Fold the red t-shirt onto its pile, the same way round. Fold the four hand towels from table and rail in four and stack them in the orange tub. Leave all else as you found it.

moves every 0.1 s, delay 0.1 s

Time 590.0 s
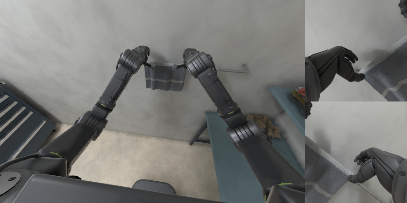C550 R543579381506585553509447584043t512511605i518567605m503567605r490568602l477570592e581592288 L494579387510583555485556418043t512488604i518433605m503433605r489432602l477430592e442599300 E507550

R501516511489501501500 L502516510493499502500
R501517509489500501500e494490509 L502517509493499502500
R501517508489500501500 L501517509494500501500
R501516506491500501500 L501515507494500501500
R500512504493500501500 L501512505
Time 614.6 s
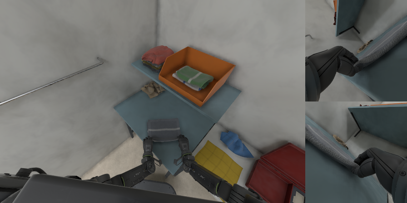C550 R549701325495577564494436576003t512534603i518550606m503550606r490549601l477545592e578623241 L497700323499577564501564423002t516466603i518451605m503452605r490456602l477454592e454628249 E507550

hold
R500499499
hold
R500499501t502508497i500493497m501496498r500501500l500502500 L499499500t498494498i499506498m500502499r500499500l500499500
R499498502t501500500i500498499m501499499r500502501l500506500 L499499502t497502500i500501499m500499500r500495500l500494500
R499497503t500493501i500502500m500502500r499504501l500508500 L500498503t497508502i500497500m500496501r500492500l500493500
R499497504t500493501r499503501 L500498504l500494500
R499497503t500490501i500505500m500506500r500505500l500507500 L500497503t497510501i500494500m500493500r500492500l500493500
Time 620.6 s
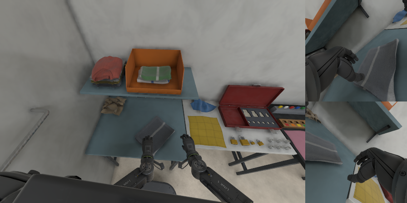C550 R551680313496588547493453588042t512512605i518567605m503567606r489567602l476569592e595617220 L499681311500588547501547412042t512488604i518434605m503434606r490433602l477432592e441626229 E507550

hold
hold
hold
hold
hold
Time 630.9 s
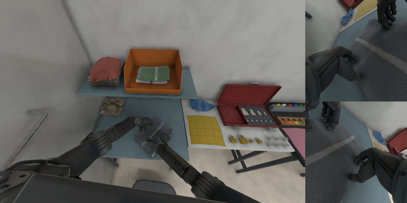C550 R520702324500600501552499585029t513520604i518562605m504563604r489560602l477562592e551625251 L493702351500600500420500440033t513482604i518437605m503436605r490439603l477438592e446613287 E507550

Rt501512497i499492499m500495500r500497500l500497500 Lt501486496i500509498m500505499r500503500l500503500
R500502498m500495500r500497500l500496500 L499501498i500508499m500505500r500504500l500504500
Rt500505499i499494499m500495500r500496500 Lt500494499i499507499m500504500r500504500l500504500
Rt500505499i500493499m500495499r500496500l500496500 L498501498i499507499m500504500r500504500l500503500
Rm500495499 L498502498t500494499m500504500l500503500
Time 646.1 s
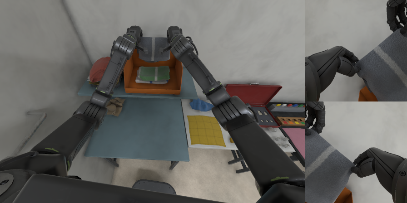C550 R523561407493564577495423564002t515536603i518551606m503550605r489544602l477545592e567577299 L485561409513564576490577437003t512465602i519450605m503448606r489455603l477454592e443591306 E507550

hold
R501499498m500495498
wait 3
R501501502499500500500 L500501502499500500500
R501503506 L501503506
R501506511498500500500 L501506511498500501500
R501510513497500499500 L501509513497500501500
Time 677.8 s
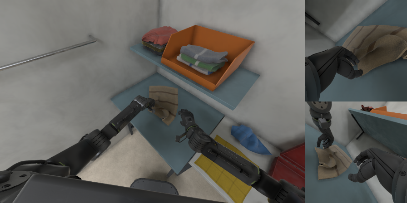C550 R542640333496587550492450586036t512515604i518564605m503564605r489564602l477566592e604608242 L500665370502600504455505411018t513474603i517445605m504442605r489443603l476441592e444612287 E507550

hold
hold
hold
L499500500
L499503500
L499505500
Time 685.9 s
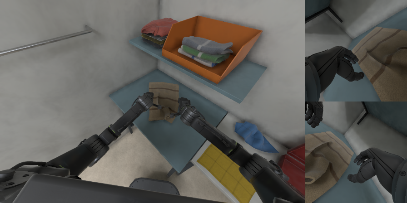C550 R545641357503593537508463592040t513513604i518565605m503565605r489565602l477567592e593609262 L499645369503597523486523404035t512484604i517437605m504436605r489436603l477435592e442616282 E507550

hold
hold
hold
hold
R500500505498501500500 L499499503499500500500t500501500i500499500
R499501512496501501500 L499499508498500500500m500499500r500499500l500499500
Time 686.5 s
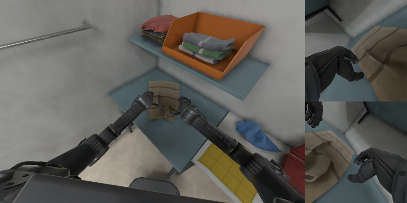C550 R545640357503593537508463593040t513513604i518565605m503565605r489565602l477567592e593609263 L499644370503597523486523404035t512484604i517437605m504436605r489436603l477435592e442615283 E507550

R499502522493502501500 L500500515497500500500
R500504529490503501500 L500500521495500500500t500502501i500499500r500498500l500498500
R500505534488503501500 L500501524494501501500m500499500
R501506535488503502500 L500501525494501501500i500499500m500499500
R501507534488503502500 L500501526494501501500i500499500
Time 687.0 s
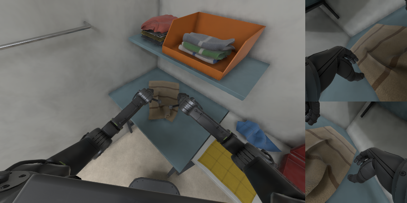C550 R545642367503597526511474596040t513513604i518565605m503565605r489565602l477567592e588606270 L499644377502598517486517403039t512487605i517435605m503435605r489434603l477433592e445612288 E507550

R501509533488503502500 L500503526494500501500
R501512532488502502500 L500506527493500501500
R502514531488502502500 L501510526493500501500
R502514526490502501500 L500511523493500501500
R502512519493501501500 L500510518495500500500
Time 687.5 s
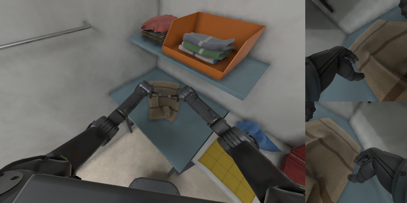C550 R546648381501600507515493599040t513513604i518565605m503565605r489565602l477567592e574598286 L499648388501600507485507401040t512487605i518435605m503435605r489434603l477433592e454602298 E507550

R501508511496501500500 L500506510497500500500
L500503504
hold
R500499499500500500500
hold
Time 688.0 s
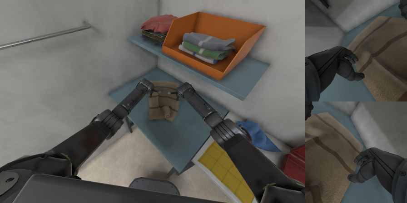C550 R546650384500600504516496599040t513513604i518565605m503565605r489565602l477567592e570596289 L500650391501600504485504401040t512487605i518435605m503435605r489434603l477433592e458599301 E507550

hold
hold
R499499498
L499498498
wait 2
L499499498
hold
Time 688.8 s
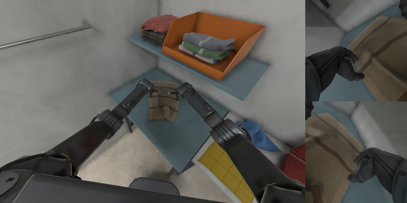C550 R546650384500600504516496599040t513513604i518565605m503565605r489565602l477567592e570596289 L499650391501600504485504401040t512487605i518435605m503435605r489434603l477433592e457599301 E507550

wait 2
R501505501499500500500 L500505500499500500500
R502511503 L500511502
R502515505 L500515503498500501500
R502515504499500500500 L499516504
R501511502 L500511502
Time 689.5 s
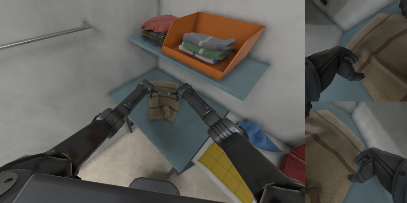C550 R546653385500600502516498599040t513513604i518565605m503565605r489565602l477567592e568595290 L499653392500600502485502401040t512487605i518435605m503435605r489434603l477433592e459597302 E507550

L499506500499500500500
hold
hold
R500499499
hold
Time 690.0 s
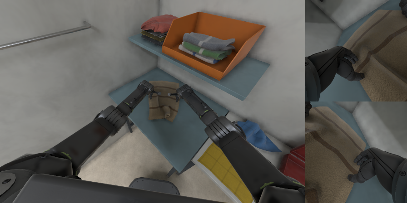C550 R547656386500600502516498599040t513513604i518565605m503565605r489565602l477567592e565594291 L499656392500600501485501401040t512487605i518435605m503435605r489434603l477433592e462595303 E507550

hold
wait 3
R500498497
hold
hold
hold
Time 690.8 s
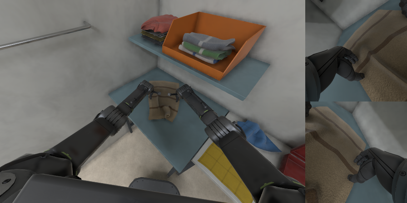C550 R547656385500600502516498599040t513513604i518565605m503565605r489565602l477567592e565594291 L499656392500600501485501401040t512487605i518435605m503435605r489434603l477433592e462595303 E507550

hold
R500500498
R500501498 L500501498
L500502498
R500501499 L500503498
L499503498
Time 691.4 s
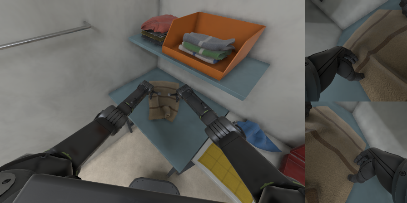C550 R547656385500600502516498599040t513513604i518565605m503566605r489565602l477567592e565594291 L500656392500600501485501401040t512487605i517435605m503435605r489434603l477433592e463594303 E507550

R500501499 L499503498
hold
L499502498t501501499
R500502499
hold
Rt500503500i500499500m500499500r500496500l500496500 Lt501497500i500501500r500505500l500503499
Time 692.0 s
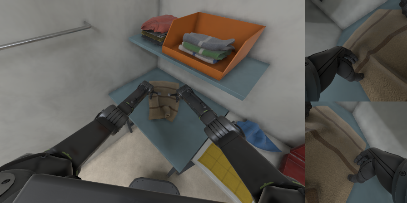C550 R547656386500600502516498599040t513513604i518565605m503565605r489565602l477567592e564594292 L500657393500600501485501401040t512487604i517435605m503435605r489434603l477433592e463594304 E507550

Rt500510499i500495500m500497500r500495500l500494500 L499502498t501490500i500505500m500502500l500506499
Rt501517497i500492499m500496499 Lt502483498i500508499m500504499
Rt501519496i499491499m500495499r500497500 Lt502482497i500509499m500505499r500503499l500503500
Rt501515496i499491498m500494499r500496500l500497500 L499503498t501485496i500509498m500506499r500504500l500503500
Rt501507499i500494499m500495500r500495500l500496500 Li500507499m500506500r500505500l500504500
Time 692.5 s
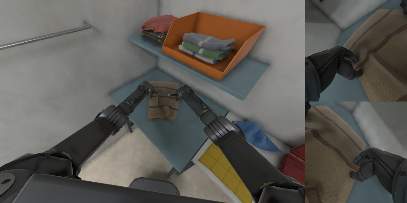C550 R547657386500600502516498599019t513528602i517558604m503561604r489560602l477562592e564594292 L499657393500600501485501401020t514472602i517441604m503438604r489440602l477439591e463594304 E507550

R500501498t500505499i500494499m500495500r500495500l500495500 Lt500494498i500507499m500506500r500505500l500505500
Rt500500501i500497500r500496500l500495500 Lt500497500r500504500
Rt500497502i500499501r500497500 Lt500502501i500502500r500503500l500503500
R500501498t499495502m500499501r500497500l500497500 L499502498t500504503i500500501r500503500l500503500
R500502498t499495502i500501501r500497500l501498500 Lt500506502i500499501m500501501r500503500l500503500
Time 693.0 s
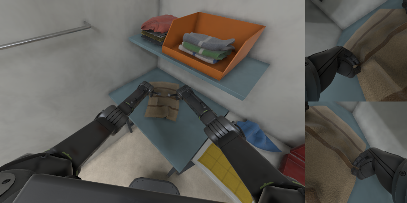C550 R547657386500600502516498599009t514533601i517553604m503556604r489554602l476555592e564594292 L500657393500600502485502401008t514466601i517447604m503444604r489446602l477444591e463594304 E507550

Rm500499501r500497500l501497500 L499503498t499506502
Rt500496501r500499500l500499500 Li500498501m500500501r500501500
Rt500495501i500502500m500501500r500502500l500502500 Lt499506502i500497501m500499501r500498500l500498500
Rt500493502i500504501r500505500l500506500 Lt500507502i500496501r500495500l500495500
R500502499499500500500t499493502m500502501r500506500l500506500 L499503497t500508502i500495501m500498501r500494500l500494500
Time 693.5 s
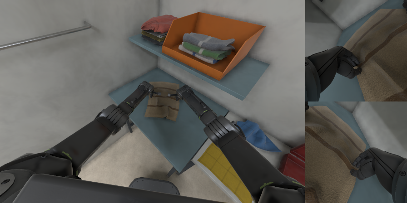C550 R547657386500600502516498599013t513529603i517553604m503555605r489552602l477553592e564594292 L500657393500600502485502401012t513471603i517448604m503445604r489448602l477446591e464594304 E507550

Ri500502501m500500501r500502500l500503500 Lt500505502i500498501m500500501r500498500l500498500
L499503498t500505501i500498501
Rt500499500m500501500r500496500l500496500 Lt500502501i500498501m500500501r500504500l500504500
R500502498t500506499i500497500m500499500r500495500l500494500 L499503498t501494499i500502500m500502500r500506500l500506500
Rt501513496i500494498m500497499 Lt501487497i500505499m500503499
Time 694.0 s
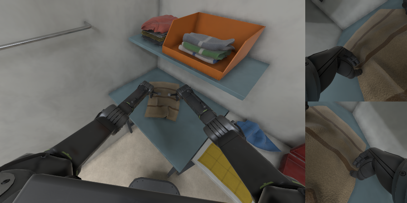C550 R547657386500600502516498599017t513525604i517555605m503555605r489555602l477558592e564594292 L500657393500600502485502401017t513475604i517446605m503444605r489445602l476443591e464594304 E507550

Rt502517494i500491497m500496499 Lt502483494i500508497m500505498
Rm500496499r500498500l500498500 L499502498i500508498r500502500l501502500
Rt501509497 Lm500504499
Ri500495499 L499502497
R499502498 Lr500501500l500501500
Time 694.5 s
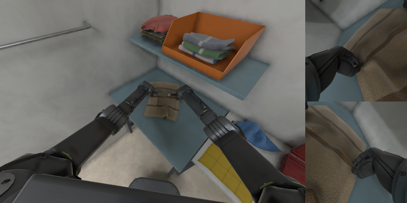C550 R547657386500600502516498599004t514535602i517551604m503553604r489550602l477551592e564594292 L500657393500600502485502401002t514464601i517450604m503449604r489451602l477449591e463594304 E507550

Rt501508497i500494499m500497500r500499500 Lt501492497i500506498m500502500l500501500
Rt501509497l500499500 Lr500501500
Rr500498500 Lr500501500l500501500
Ri500493498m500497499l500498500 Li500507498
R500502498t501510496m500496499 Lm500502499r500501500
Rr500499500
hold
L499503498m500502500
hold
Rr500499500
Lt500491497r500501500l500501500
hold
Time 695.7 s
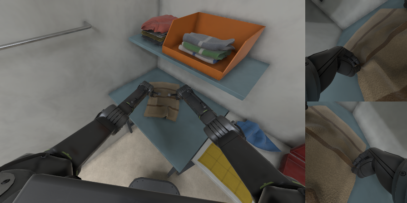C550 R547657386500600502516498599003t514536602i518551604m503552604r489548603l477549592e564594292 L500657393500600502485502401001t514463602i518450604m503450604r489453603l477451591e464594304 E507550

Li499507498
Lm500503500
Ri499492498
R500499498500500500500 L499500497500500500500t501491496m500503499r500501500l500501500
R500494497502499500500 L498495496502499500500i500508498
R501487496504499500500t501511496m500496499l500499500 L497488494504499500500
R502478494506498499500r500499500 L496479492506498500500t501490496
R502472492508498499500i500492497 L497472490508498499500m500503499
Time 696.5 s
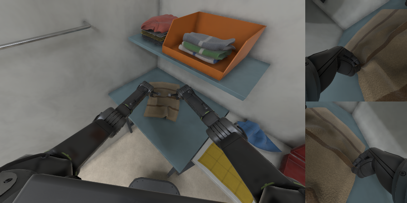C550 R547654385501600505515495599002t514536602i517550605m503551605r489547603l476549592e568596289 L499654391500600505486505401001t514464602i518450605m503451604r489454603l477452591e459598300 E507550

R502471491510498499500t501511495m501496499l500499500 L496471489511497499500i499508497r500501500
R503473491512498499500i500491497r500499500 L497474489512497499500i499509497l500501500
R503476491514498499500t501511495 L497476489514497499500t501489496
R503477492515498498500 L498477488514497498500m501504499
R502479491515498498500 L498478487515497498500
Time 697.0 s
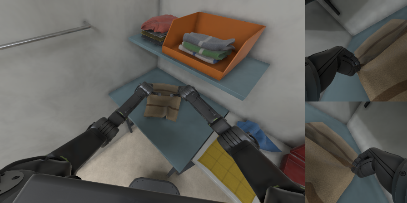C550 R549643383502598521512478597002t514536602i518550605m504551605r489546603l476548592e578600282 L498644388501598521490521403000t513463602i517450605m503451605r489455603l477453591e451607294 E507550

R502480491515498498500m500495498 L499480486515498498500r500501500
R501481491515498499500 L499481486515498499500t501489495i500510496l500501500
R502482490515498499500 L499482486515498499500m500505498
R501483490515498499500 L500483486515497499500e490511485
R502483490515498498500e512508484 L500484486515497499500e487508488
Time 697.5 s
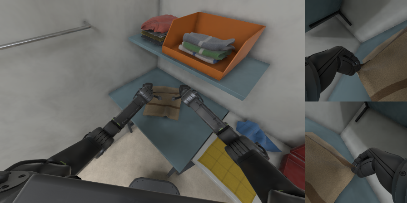C550 R549636380503591541509459591002t514536602i518551605m504551605r489546603l476548592e584605275 L498636384502591541494541409000t514462602i518449605m504451605r489456603l477454591e446613287 E507550

R502484490515498499500 L500484485515497499500e487507489
R502485489515498499500 L500485484515498499500e490508487
R502486489515497499500 L500486484515498500500e494509485
R502487488515497499500 L500487484516498500500e497510483
R502487488515497499500 L500487483516497500500e499510483
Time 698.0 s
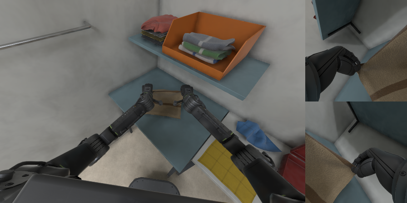C550 R550630377503582557505443582002t514537602i518551605m504551605r489546603l476548592e587607269 L498630379501582557497557418000t514462602i518449605m504451605r489456602l477454591e443615283 E507550

R501487488515497499500 L501487483515497500500
R501488487515497499500 L501488482515497499500
R501490488514498499500 L501490483514498499500
R501492489512498499500 L501492485512498500500
R501495492509499500500 L500494489509499500500
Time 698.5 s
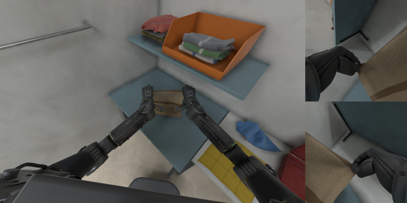C550 R551625373501568573501427568002t514537602i518551605m504551605r489546603l476548592e588613260 L498625373499568574500574432000t514462602i518449605m504450605r489456602l477454591e442620274 E507550

L500496494505499500500
R500498498
hold
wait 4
R499499500 L499500500
hold
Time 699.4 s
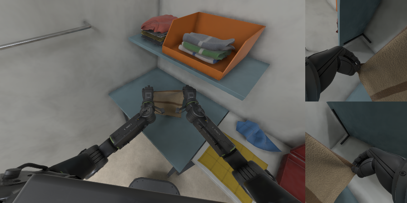C550 R551624372501565576501424565002t514537602i518551605m504551605r489546603l476548592e587615258 L498624372498565576501576435000t514462602i518449605m504450605r489456602l477454591e442621273 E507550

hold
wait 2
R500497499 L499497499
R500490499e501490502 L499491499e500491501
R500481499e501481502 L499481499e500482501
R500472499e501473502 L499472499e500474501
